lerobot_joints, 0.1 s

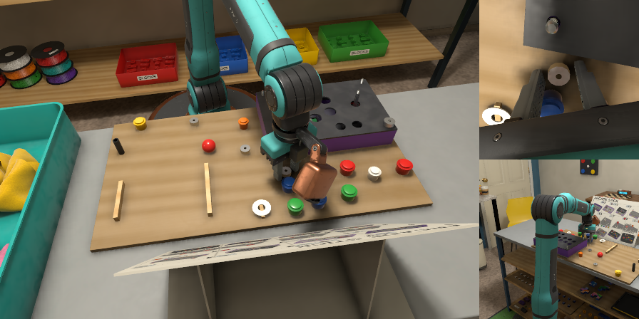R joints 3 6 106 0 69 -9, 686 -32 27, -1 0 -100, -9 100 0, 37. Camera 1074 -308 610, -61 25 -75, 45 89 -6
{"j1.pos": 3.5, "j2.pos": 5.7, "j3.pos": 105.8, "j4.pos": 0.3, "j5.pos": 69.0, "j6.pos": -8.6, "grip.pos": 33}

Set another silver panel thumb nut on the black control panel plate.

{"j1.pos": 3.4, "j2.pos": 5.7, "j3.pos": 105.8, "j4.pos": 0.3, "j5.pos": 69.0, "j6.pos": -8.6, "grip.pos": 10}
